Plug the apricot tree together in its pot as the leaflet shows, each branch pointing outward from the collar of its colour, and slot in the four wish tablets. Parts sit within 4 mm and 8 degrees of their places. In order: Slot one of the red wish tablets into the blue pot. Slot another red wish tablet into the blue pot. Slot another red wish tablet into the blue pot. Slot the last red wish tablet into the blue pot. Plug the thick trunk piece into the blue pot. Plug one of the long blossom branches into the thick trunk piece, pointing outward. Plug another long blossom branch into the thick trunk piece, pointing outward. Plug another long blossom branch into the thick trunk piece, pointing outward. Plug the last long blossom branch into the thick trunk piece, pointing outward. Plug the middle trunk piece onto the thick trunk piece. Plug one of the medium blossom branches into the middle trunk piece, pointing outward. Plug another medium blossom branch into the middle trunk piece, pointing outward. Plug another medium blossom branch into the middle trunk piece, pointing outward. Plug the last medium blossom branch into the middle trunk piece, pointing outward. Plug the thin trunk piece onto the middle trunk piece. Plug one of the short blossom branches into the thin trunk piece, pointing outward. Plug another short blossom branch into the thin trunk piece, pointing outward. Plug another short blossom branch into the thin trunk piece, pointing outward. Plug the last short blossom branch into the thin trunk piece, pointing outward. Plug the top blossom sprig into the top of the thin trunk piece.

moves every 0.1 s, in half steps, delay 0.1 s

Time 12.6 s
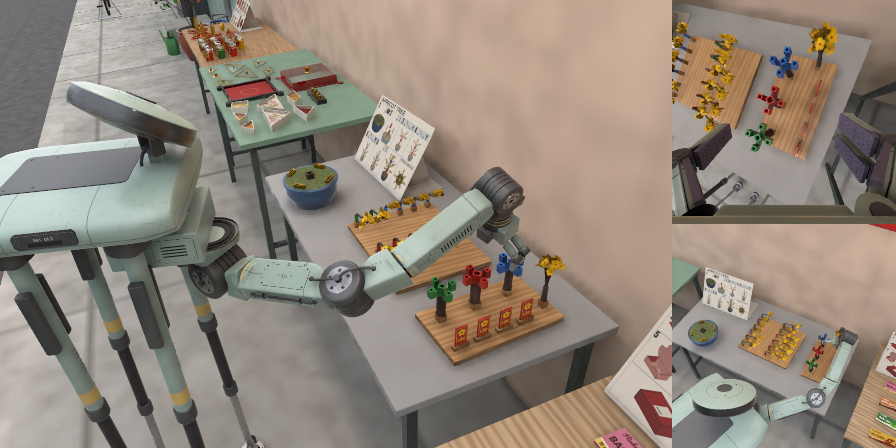C534 R585696500513590542564524427120e498681454

B520548501
B521547500
B521547500
B520546500
B519545501
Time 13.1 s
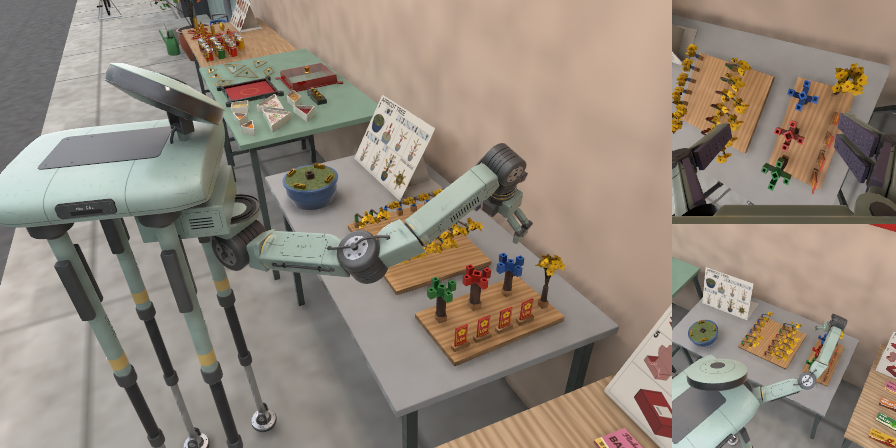C534 R594696525513590541565524427120e508681479

B519545500
B519543500
B518541500
B517539500
B516537500
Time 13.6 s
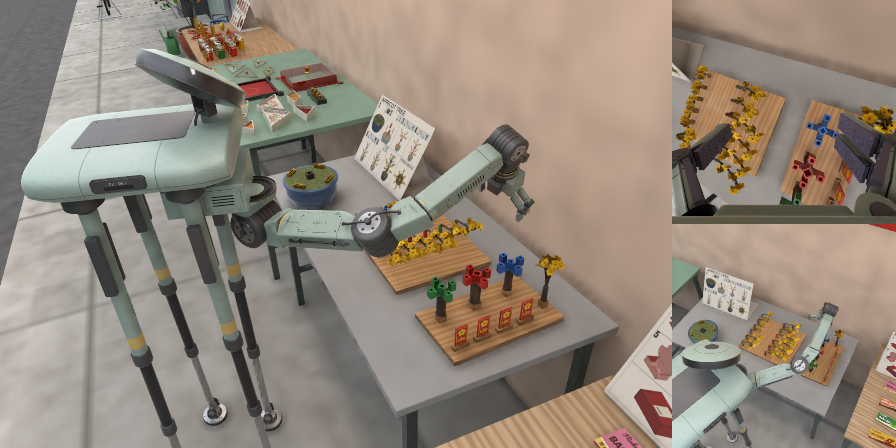C534 R602696548513590541565524428120e516681502

B516536500
B514533501
B513530501
R499500499 B512527500
B511524500
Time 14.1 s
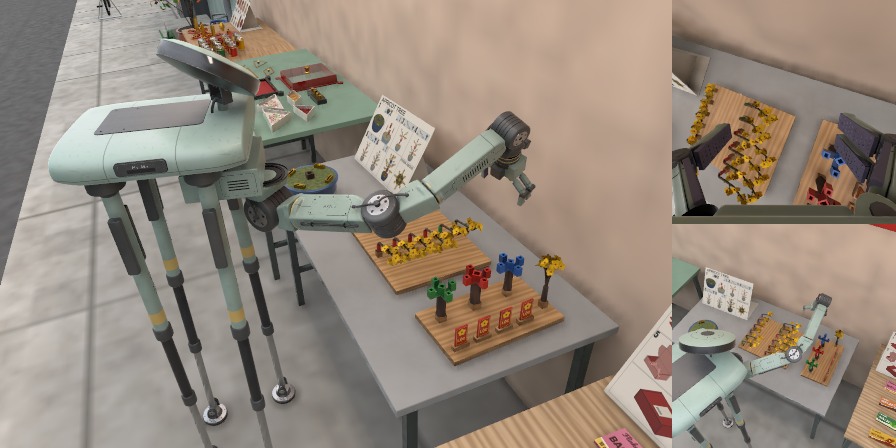C534 R608696565513590541565524428120e522681519

B508520500
B507517500
B506513500
B505510500
B503506500
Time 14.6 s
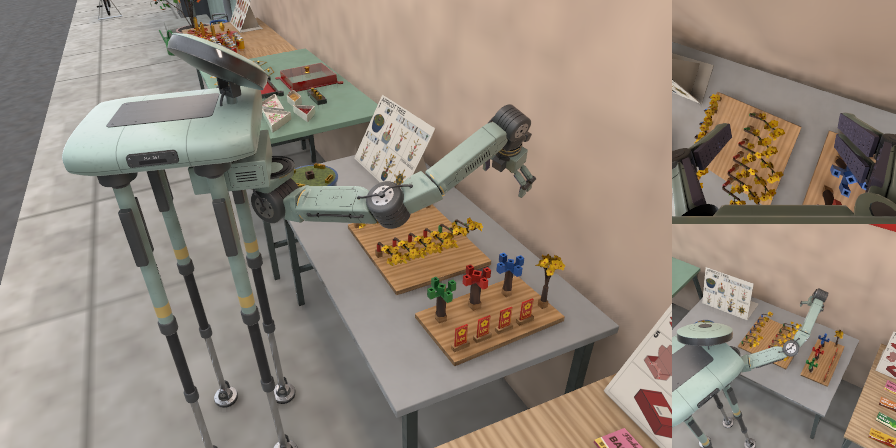C534 R612696573513590541565524428120e525681527

hold
hold
hold
hold
hold
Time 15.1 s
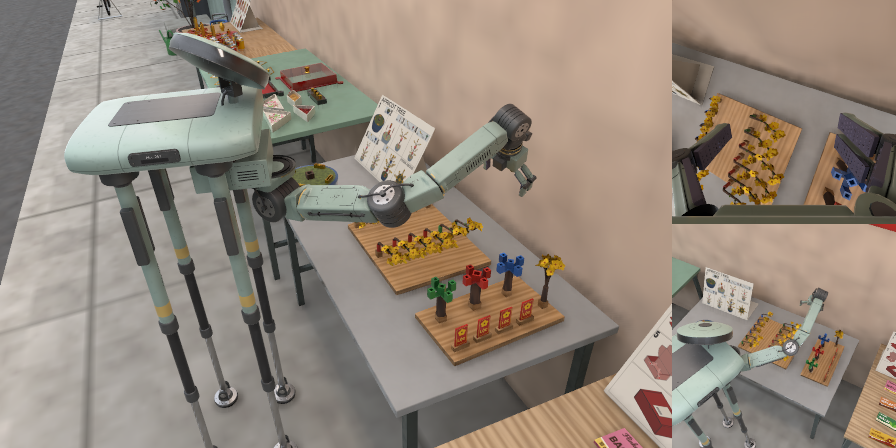C534 R612696574513590542565524428120e525681528

R494504486499500501460
R487512470496502501460
R475524442492502503460
R465532418490504504460
R455538397487506507460
R451544387485506507460e443504430
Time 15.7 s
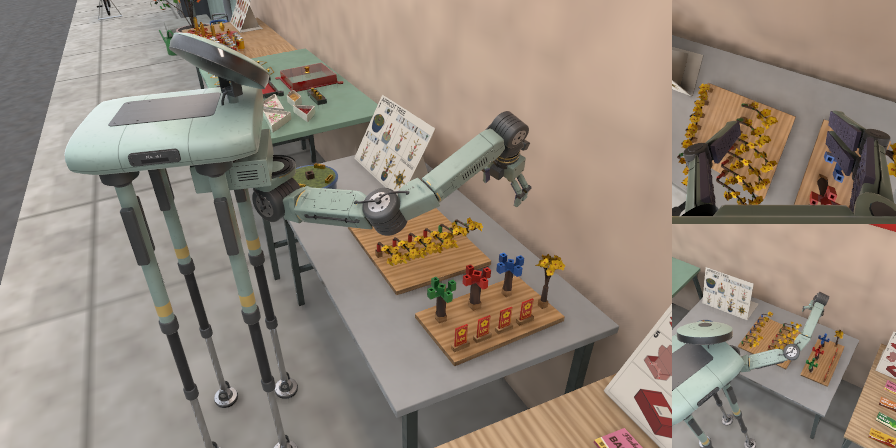C534 R606701561512593536562521425095e519684517

R447548383485506507460e436498428
R445546382485508507460e432488433
R445546385486508509460e436492443
R444546386486510509463
R441546389486510509500
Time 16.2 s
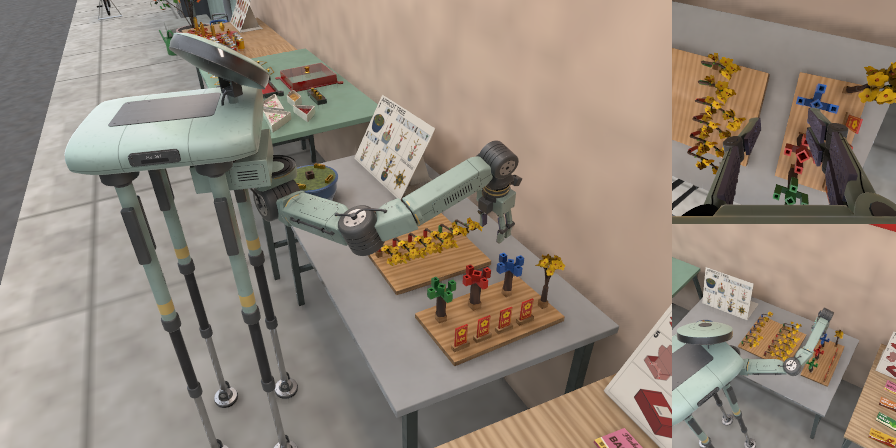C534 R592713531508597523556514418050e502684500

R438546386485512507500
R440546390485512507500
R440548390485512507500
R440550390487512507500
R438552392487512507500
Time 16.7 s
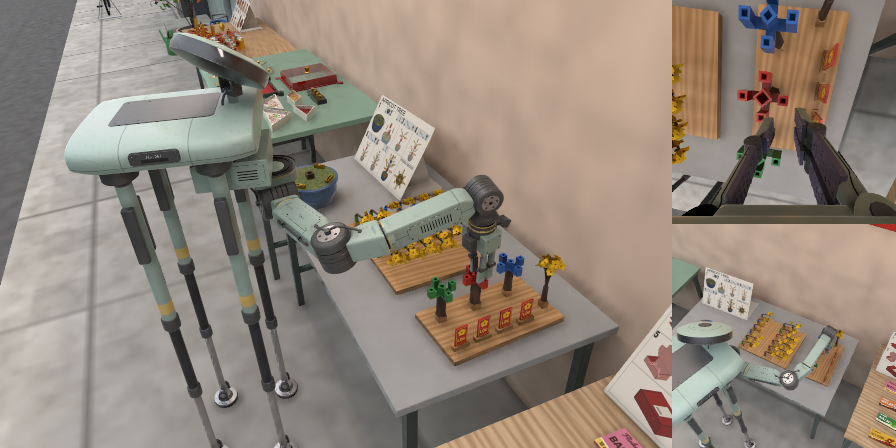C534 R576726502504600509546506412026e485687490

R444554403487512507500
R451554421489510506500
R467548445492506503500
R483536472
R496518493
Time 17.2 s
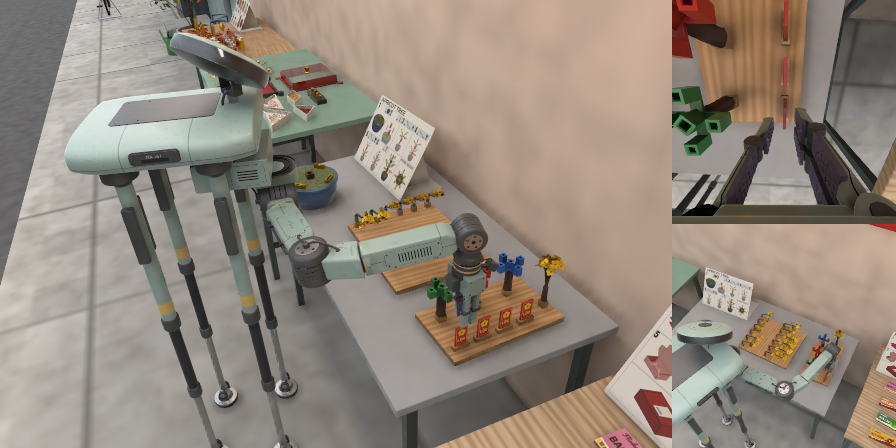C534 R565738482500600501539500408026e475691486

R499508499
hold
hold
hold
R501508504
R501520507
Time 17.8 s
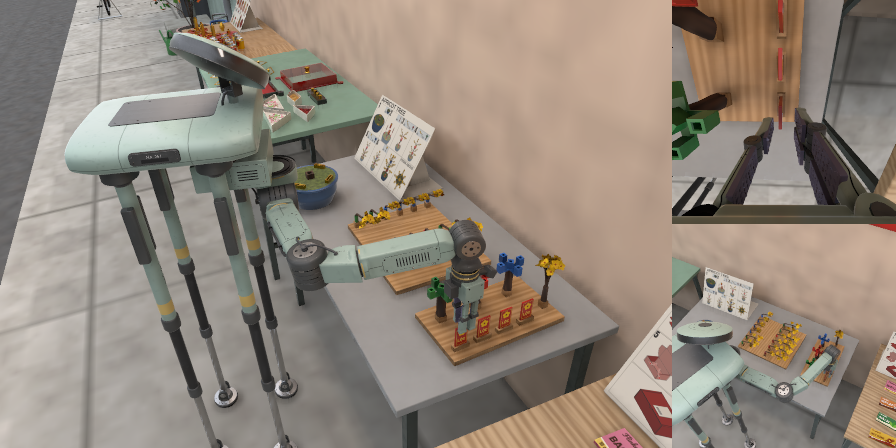C534 R564741482500600500539500408026e475692486

R501536507501500501500
R501544504
R500538503
R500528503
R500512500
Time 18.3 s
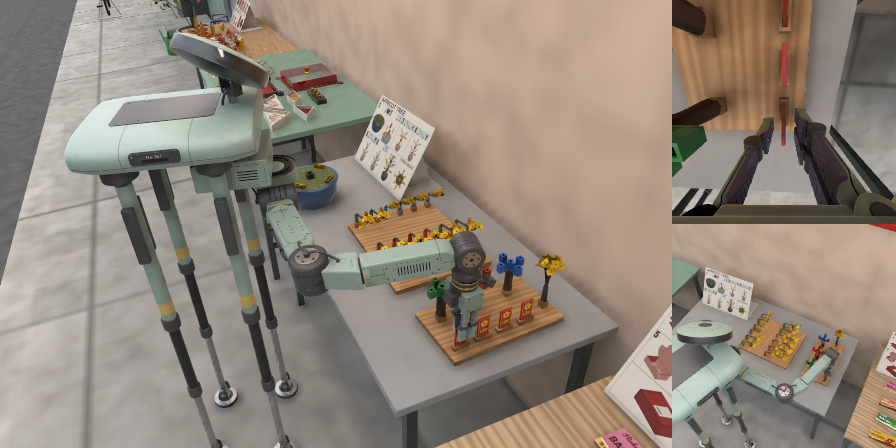C534 R564750483500600501539501408026e475696486

hold
hold
R500500500500500500474
hold
hold
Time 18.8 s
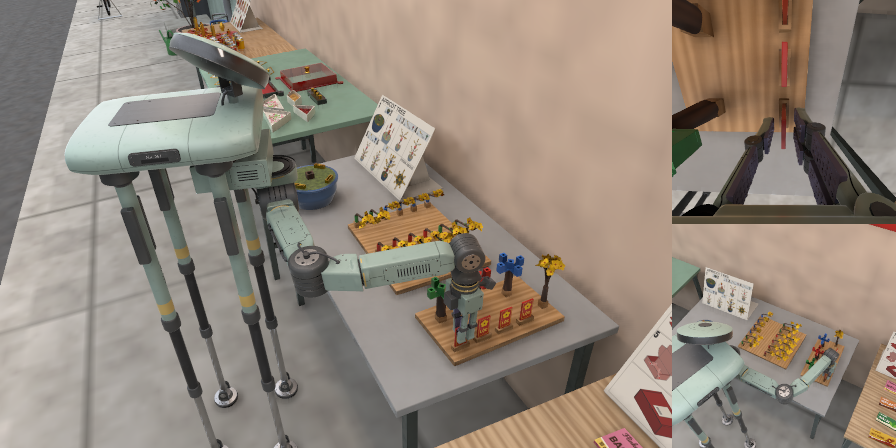C534 R564750483500600501539501408019e475697485

hold
hold
hold
hold
hold
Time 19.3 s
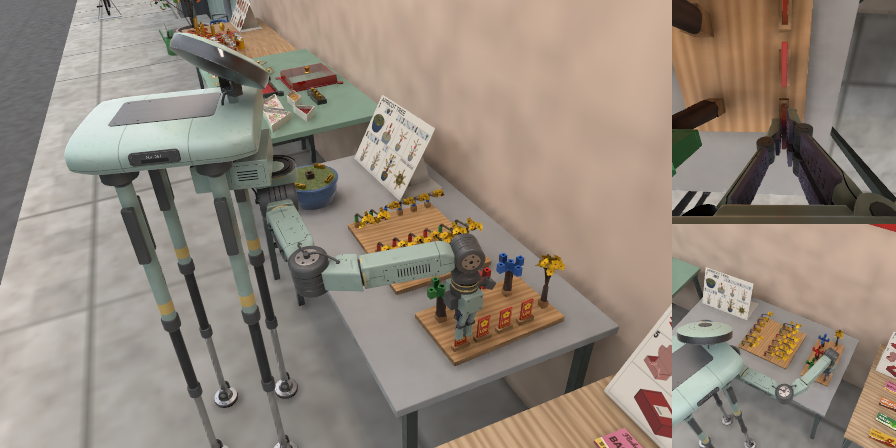C534 R564750483500600501539501408004e475697485

hold
hold
R500492500
R500484500
R500474500
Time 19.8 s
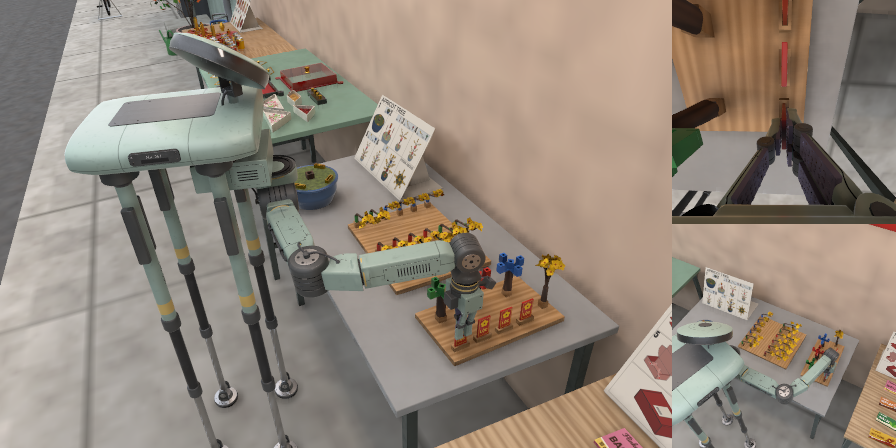C534 R564749483500600501539501408004e475696485

R499468501
R483466509499504501500
R462468519497506506500e473488493
R435470537494510509500e452468489
R413470557493514510500e436454488
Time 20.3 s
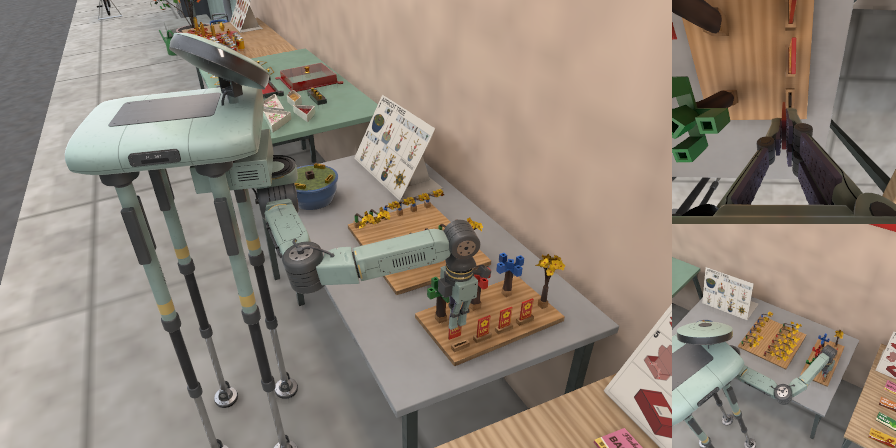C534 R557741487497600498535499406004e469691484

R404472574494516511500e433430494
R403476587496516513500e446432500
R415480598496514513500e465448505
R423480610496512513500
R436480617497510511500
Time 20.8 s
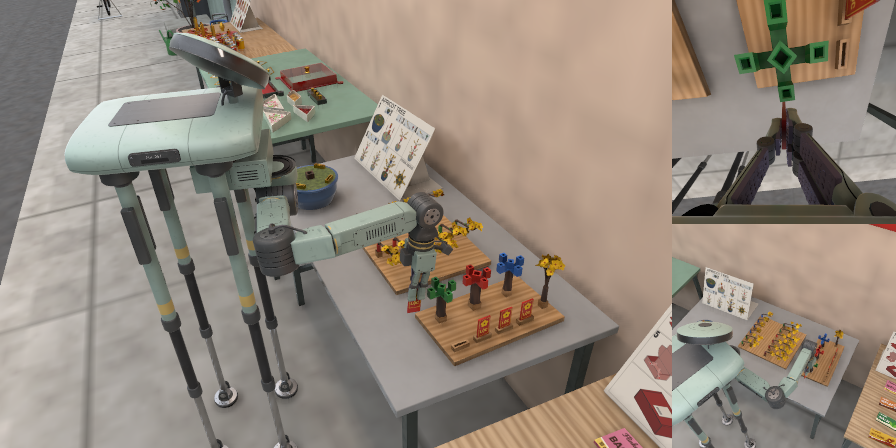C534 R535734510488599493523496403004e457677484

R443480624499510510500
R449484626500508508500
R453484628500508508500
R457484629499508507500
R460484629500506506500
